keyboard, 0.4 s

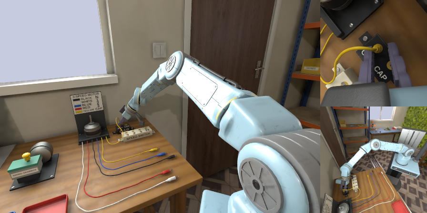R -225 379 787, -65 76 3, 7 1 100, 21. Base. Camera 431, -1 35 94, 100 3 0

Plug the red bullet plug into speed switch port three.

> d32 r26 s22 i1 q1 l4
